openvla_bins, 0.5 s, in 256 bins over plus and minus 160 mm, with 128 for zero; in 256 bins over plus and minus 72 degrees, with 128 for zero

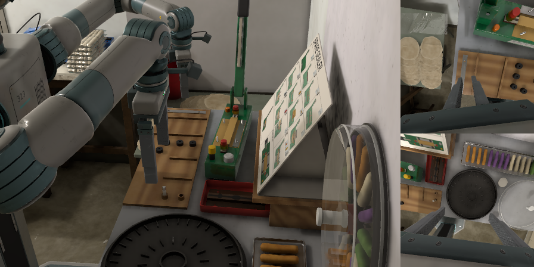R -89 49 1013, 3 85 53, -10 53 -84, 128. L -55 -144 1685, 3 85 53, 14 52 -84, 26. Base. Camera 870, -3 -85 -53

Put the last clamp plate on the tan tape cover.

128 128 128 128 128 128 255 127 155 152 128 146 139 52 128 128 128
